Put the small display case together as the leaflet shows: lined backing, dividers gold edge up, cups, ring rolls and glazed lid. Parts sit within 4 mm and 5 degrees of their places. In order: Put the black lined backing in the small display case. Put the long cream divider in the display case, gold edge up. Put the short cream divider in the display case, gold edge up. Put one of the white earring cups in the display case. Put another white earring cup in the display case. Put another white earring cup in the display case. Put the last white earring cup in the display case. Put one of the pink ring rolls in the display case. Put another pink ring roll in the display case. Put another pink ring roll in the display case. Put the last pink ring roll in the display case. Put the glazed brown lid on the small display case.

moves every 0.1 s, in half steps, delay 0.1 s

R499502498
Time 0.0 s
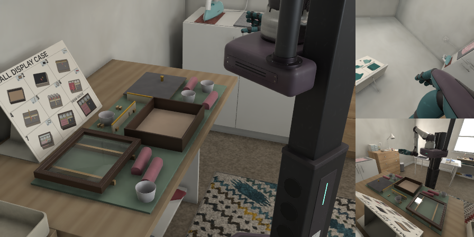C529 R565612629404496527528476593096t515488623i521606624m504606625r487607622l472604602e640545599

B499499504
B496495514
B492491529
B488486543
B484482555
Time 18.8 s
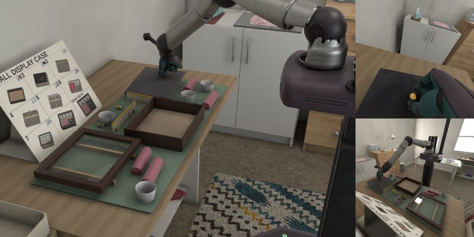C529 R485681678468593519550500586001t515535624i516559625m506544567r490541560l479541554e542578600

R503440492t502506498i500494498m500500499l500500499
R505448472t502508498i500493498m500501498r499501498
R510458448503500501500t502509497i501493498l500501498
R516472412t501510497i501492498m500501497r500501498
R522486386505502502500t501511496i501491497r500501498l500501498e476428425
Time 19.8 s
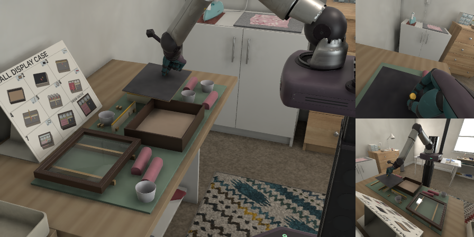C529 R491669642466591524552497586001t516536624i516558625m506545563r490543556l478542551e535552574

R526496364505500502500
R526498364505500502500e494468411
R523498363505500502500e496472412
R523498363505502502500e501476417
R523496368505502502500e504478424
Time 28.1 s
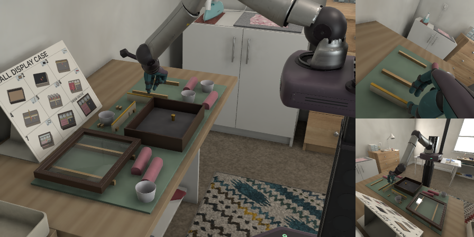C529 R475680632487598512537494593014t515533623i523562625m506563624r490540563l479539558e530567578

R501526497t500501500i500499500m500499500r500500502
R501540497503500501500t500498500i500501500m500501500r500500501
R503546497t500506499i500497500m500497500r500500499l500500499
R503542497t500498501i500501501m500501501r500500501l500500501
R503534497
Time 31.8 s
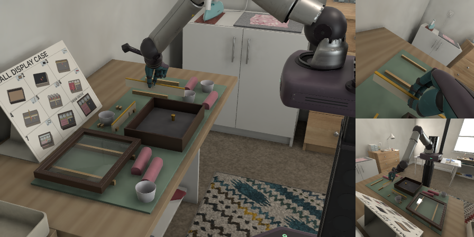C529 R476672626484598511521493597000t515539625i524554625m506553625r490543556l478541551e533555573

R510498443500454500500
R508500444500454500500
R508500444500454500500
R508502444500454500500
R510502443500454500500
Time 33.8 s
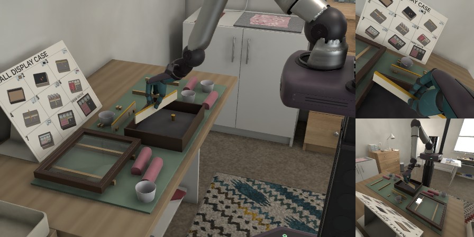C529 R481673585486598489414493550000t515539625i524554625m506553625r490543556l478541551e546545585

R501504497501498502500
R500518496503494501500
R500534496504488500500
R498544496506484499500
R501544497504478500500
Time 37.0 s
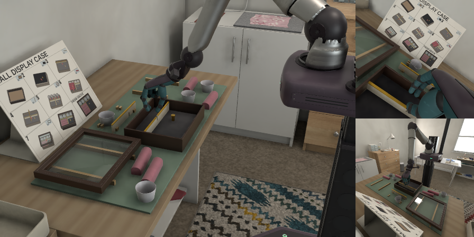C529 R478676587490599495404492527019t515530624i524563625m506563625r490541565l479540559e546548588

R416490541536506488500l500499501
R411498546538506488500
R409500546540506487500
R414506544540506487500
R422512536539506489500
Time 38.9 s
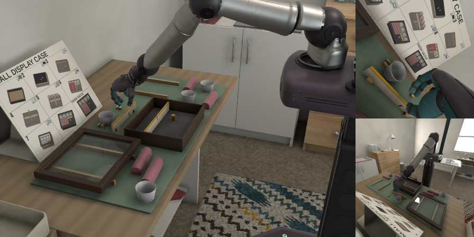C529 R453680602506593537405494531019t515530624i524563625m506564625r490540566l478539560e522571535

R501518497
R501534497
R502546499503502501500
R502544499
R503540497
R501530497
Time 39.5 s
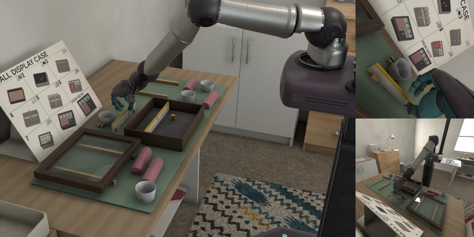C529 R453687602506592538405494531019t515530624i524563625m506564625r490540566l478539560e521579534

R501518497
hold
hold
Rt500505500i500496500m500495500
hold
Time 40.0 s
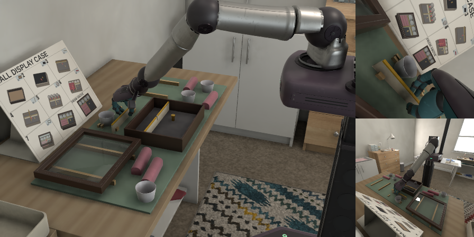C529 R453691602506592538405493531019t515530624i524563625m506564625r490540566l478539560e520581534

Ri500495500m500495500
Rt500504500i500495500m500495500
Rt500504500i500495500m500495500
Rt500504500i500495500m500495500
Rt500504500i500495500m500494500
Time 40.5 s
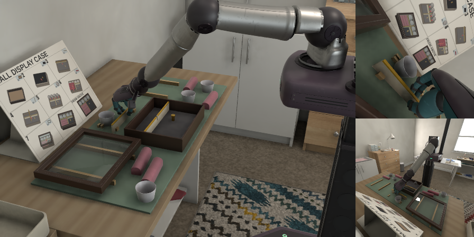C529 R453690602506592538405493531004t515537624i524556625m506555626r490540566l478539560e520580534

Rt500501500m500499500
Rt501512496i498495498m499495497r500500499l500501499
Rt503523490i497491496m499490494r500500497l501500497
Rt504531484i496487493m499486491
Rt504529486r500500497l501501497
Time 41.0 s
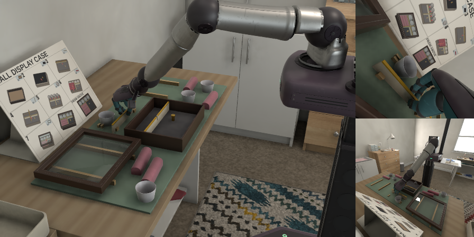C529 R453690602506592538405493531000t515539624i524554625m506554625r490540564l479539558e520580534

Rt504529486i497485493m498485491r500500497l501501497
hold
Rm497485492r500500497l500500498
hold
Rt503529486i494486494r500501497l500500498
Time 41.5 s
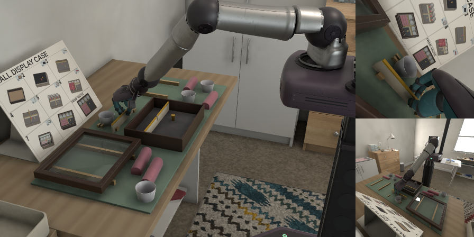C529 R453690602506592538405493531000t516539624i526553625m506553625r490540560l479540554e520581534

hold
R499500498
R498500496r500501498l500501499
hold
hold
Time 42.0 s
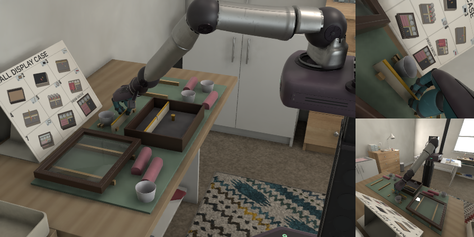C529 R453690602506592538405493531000t515539624i524553625m506553625r490541557l479540552e520581534

R501500497i496485493r499501499l500501499
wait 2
R501478497
R502456499
R501436497
R503432497500498500500
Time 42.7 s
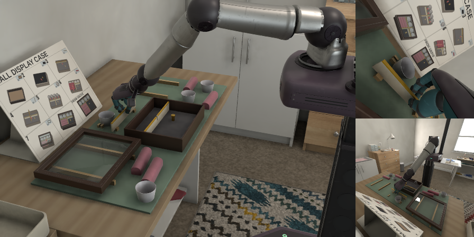C529 R453686602506592538405493531000t515539624i523553625m506553625r490542556l478542551e521575534

R508434494499492498500
R518440492499484498500
R530458489499474498500
R540474482500464500500
R545486478500458500500
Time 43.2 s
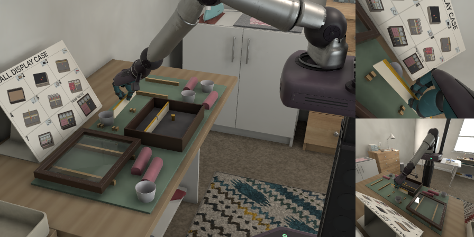C529 R456673601503592538402494521000t515539624i523553625m506553625r490542556l478542551e526557545

R544492476500454500500
R543498474500454500500e553452632
R544500476498454501500e556464628
R544500476498454501500e557474621
R545500478498454501500
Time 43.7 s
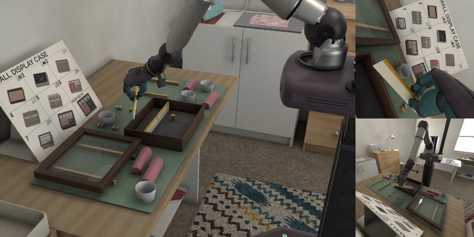C529 R465672596490592538401494487000t515539624i523553625m506553625r490542556l478542551e537547571

R547502477498454501500
R547502477498454501500
R547504477497454499500
R547504477499456498500
R548504479499456498500
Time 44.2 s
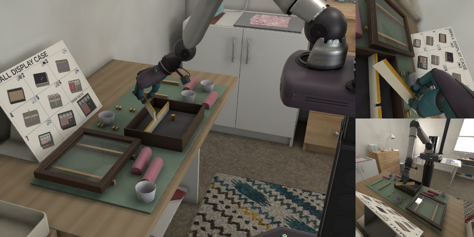C529 R475671591478592531411494454000t515539624i523553625m506553625r490542556l478542551e550547593

R547504477497456499500
R543506479497460499500e624576638
R539510480499464498500e647624650
R531504486500468500500t503528487r500501500e671678646
R530498493501468502500e670702618
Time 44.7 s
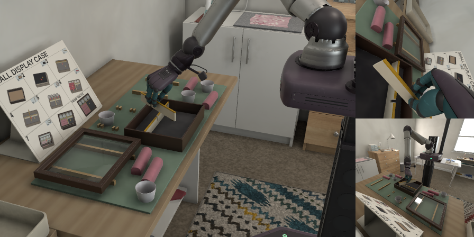C529 R484673586471593523430495429000t515539624i523553625m506553625r490542556l478542551e575565620

R532498493499464503500
R526504491499466503500
R517514488498472501500
R507512490500484500500
R504508494500492500500
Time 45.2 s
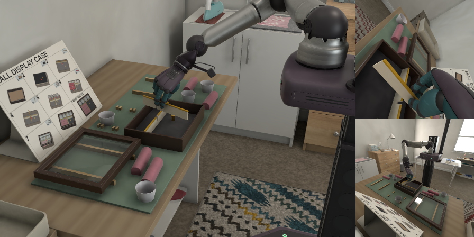C529 R489673585465592515449494414000t515539624i523553625m505553625r490543556l478542551e595594629

hold
hold
hold
R501502497
R501506497498500501500
R501510497496498502500
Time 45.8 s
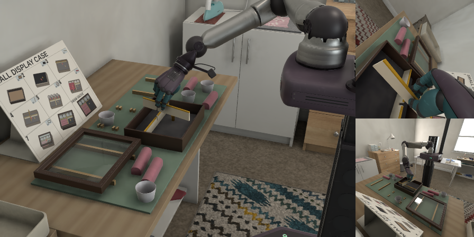C529 R489674584464592514450494413000t515539624i523553625m505553625r490543556l478542551e595595629

R501514497496498500500
R501516497496498500500
R500516496496498500500
R499516498
R499514498497498499500
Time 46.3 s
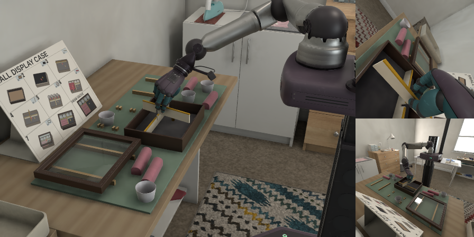C529 R489677584464593511451491413000t515539624i523553625m505553625r490543556l478542551e596601629

R500514500497492499500
R501510502498486501500
R502508504498480501500
R503506503500478500500
R502508504500476500500
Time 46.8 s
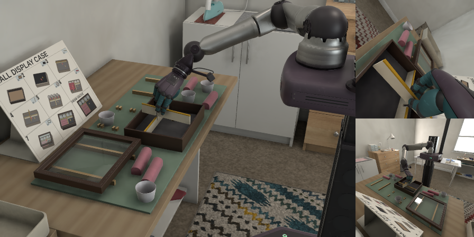C529 R489679585463593506459490409000t515539624i523553625m505553625r490543556l478542551e597608628

R502508504500478500500
R501510502500482500500e496524495
R502512499
R501516497
R501514497
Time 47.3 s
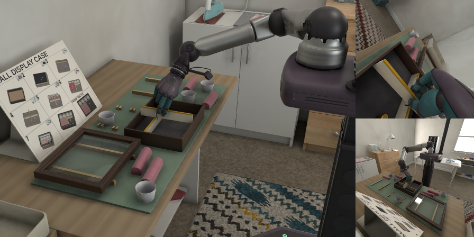C529 R489681585463593501472490405000t515539624i523553625m505553625r490543556l478542551e596613627

R502516499
R502514499
R499516498
R499514498
R501516497
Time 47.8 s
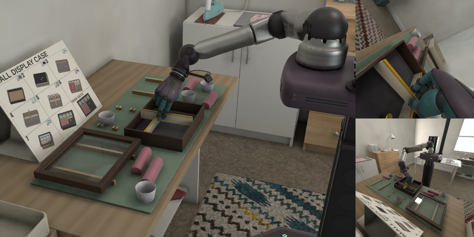C529 R489684585463593501472490405000t515539624i523553625m505553625r490543556l478542551e595615626

R502514499
R501518497
R499516498
R501516497
R501514497
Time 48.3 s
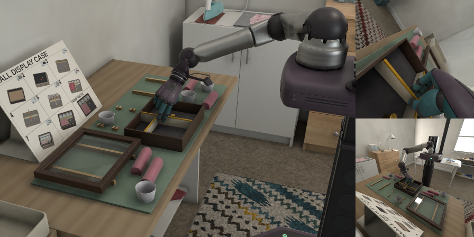C529 R489687585463593501472490405000t515539624i523553625m505553625r490543556l478542551e595617626

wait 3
Rt501517494i498490496m500491496
Rt500503499i500498499m500498499
Rt500498500i500502500m500502500
Rt500497500i500504500m499504500
Rt500494500i500507500m500508500r500499501l500499501
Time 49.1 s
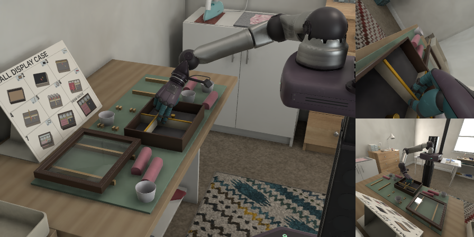C529 R489688585463593501472490405003t514537624i524555625m506555625r490543556l478542551e595617626

Rt500494500i500507500m500507500r500500503l500500503
Rt501496500i500505500m501505500r500499504l500499503
Ri500502500r500497504l501498506
R501492497r500498506
R501470497l500500503
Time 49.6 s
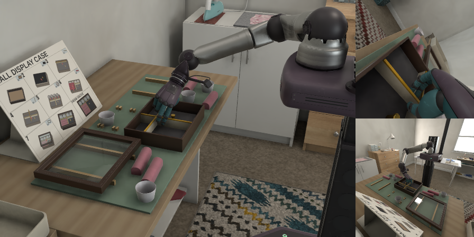C529 R489689585463593501472490405016t515531624i524562625m506562625r490541561l478540556e595617626

R497446499l500500502
R492432501500502500500r500500502e500458511
R474434505498508501500t500498500i500502500m500502500e492464508
R440450513496520502500l501500501e470474500
R408470519495530502500r500500501e442484493
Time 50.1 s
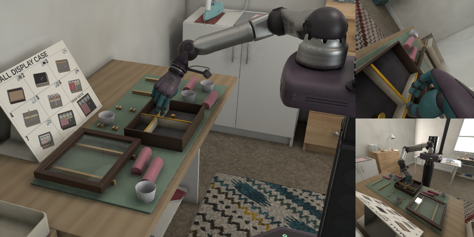C529 R486677586463593502469489405017t515531624i524563625m506563625r490540565l478539559e593610627

R384486525493536503500
R376498526493538503500
R372500528492540506500
R372502528492542506500
R374506527492542508500e416504463
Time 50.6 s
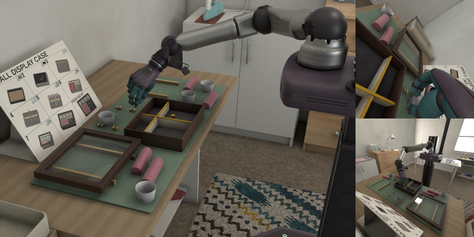C529 R460674593462592506445483418020t515529624i524564625m506564625r490540566l479539559e575609622

R392516523494538507500e422506462
R428534514496532506500e450514470
R464540507500522504500e477514482
R490532502e492510492
R500516500501506502500
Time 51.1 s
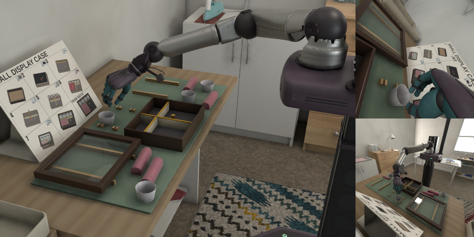C529 R442679597461592512428478435020t515529624i524564625m506564625r490540566l479539559e564613616

hold
hold
hold
R501516497
R499530498
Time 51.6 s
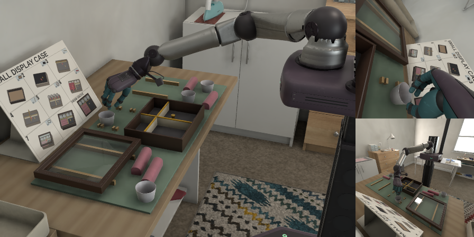C529 R442680597461591513427478436020t515529624i524564625m506564625r490540566l479539559e564613616

R499540498
R499538498
R501532497
R501526497
R503518497
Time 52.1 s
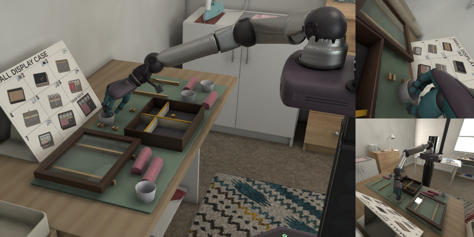C529 R442688597461591512427478436020t515529624i524564625m506564625r490540566l479539559e564619614

hold
hold
Rt500505500i500495500m500495500
hold
Rm500495500
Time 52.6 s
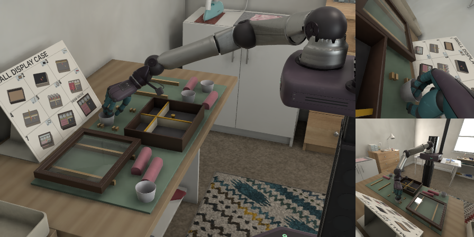C529 R442689597461591513427478436013t515533624i524561625m506561625r490540566l479539559e564619614

Rt500504500i500495500m500495500
Rt500504500i500495500m500495500
Ri500495500m500495500
Rt500504500i500495500m500494500
Rt500501500i500498500m500499500
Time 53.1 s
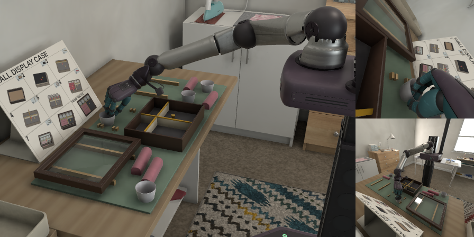C529 R442689597461591513427478436003t515536625i524555626m506554626r490540566l479539559e564619614

Rt500505498i499498499m500498498r500500499l500500499
Rt501510496i499497498m500497497r500500497l500500497
Rt501509497
Rt501509497i499496498m499495498r500500497
Rt501508498r500500497l501501498
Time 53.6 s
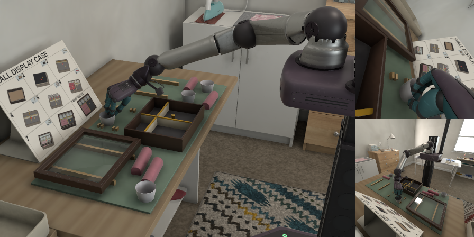C529 R442689597461591513427478436001t515538624i524554625m507554625r490540563l479539557e564619614

Ri499496499l501501498
Rr500500497l501501498
Rr500500497l500500498
R500496500
R500480500m500496498r500501497l500500498
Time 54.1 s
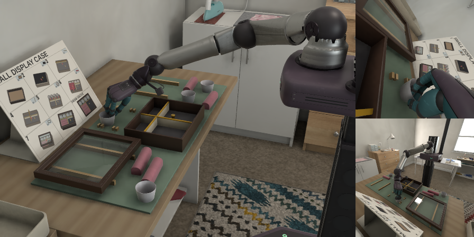C529 R442689597461591513427478436001t515538624i524554625m506554625r490540559l479540554e564619614

R499460498
R501442497
R503436497500498500500r500501499l500501499
R511436491500496500500
R523444479500490500500e520462522
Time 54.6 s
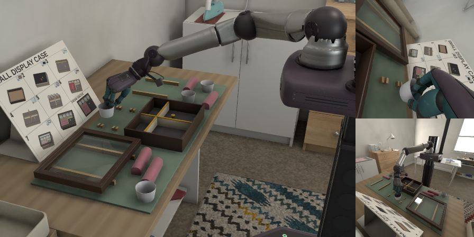C529 R442678597461591512427478435001t515538624i524554625m506554625r490541557l478541552e565610617

R548460459500482500500r499501499l500501499e540476526
R569478443500474500500e551492528
R586490432500470500500e558500527
R590498426500468500500
R592500425500466500500
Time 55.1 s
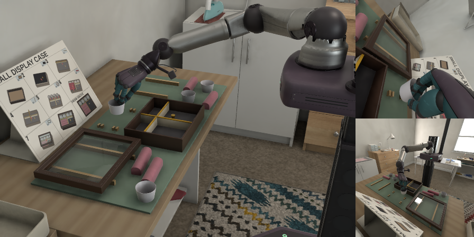C529 R457672585459591505440478423001t515538624i524554625m506554625r490542556l478542551e575608623

R589504428500466500500
R573508442500472500500
R551512456499478498500
R526512475
hold
